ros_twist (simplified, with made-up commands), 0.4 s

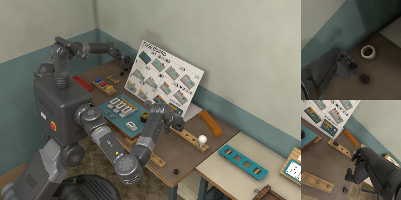R 359 -416 172, 0 0 -100, 100 0 0, 15, tips 18 25 107, 17 68 108, 6 43 74, -10 40 66, -21 39 60. L 688 362 21, 0 0 -100, -100 -1 0, 18, tips 16 -29 124, 24 -63 125, 7 -62 126, -10 -40 62, -21 -39 56. Base. Camera -507 -1193 1272, 53 58 -62, 74 -67 1

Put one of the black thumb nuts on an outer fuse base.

right_twist: {linear: {x: 0.000, y: 0.000, z: 0.000}, angular: {x: 0.00, y: 0.00, z: 0.00}}
right_gripper: {position: 0.016}
right_thumb: {thumb_x: 0.000, thumb_y: 0.000, thumb_z: 0.000}
right_index: {index_x: 0.000, index_y: 0.000, index_z: 0.000}
right_middle: {middle_x: 0.000, middle_y: 0.000, middle_z: 0.000}
right_ring: {ring_x: 0.000, ring_y: 0.000, ring_z: 0.000}
right_little: {little_x: 0.000, little_y: 0.000, little_z: 0.000}
left_twist: {linear: {x: -0.034, y: 0.000, z: 0.106}, angular: {x: 0.00, y: 0.00, z: 0.00}}
left_gripper: {position: 0.004}
left_thumb: {thumb_x: 0.000, thumb_y: 0.000, thumb_z: 0.000}
left_index: {index_x: -0.001, index_y: 0.002, index_z: 0.000}
left_middle: {middle_x: -0.001, middle_y: 0.002, middle_z: -0.002}
left_ring: {ring_x: 0.000, ring_y: 0.000, ring_z: -0.004}
left_little: {little_x: -0.002, little_y: -0.003, little_z: -0.006}
cmd_vel: {linear: {x: 0.000, y: 0.000}, angular: {z: 0.000}}
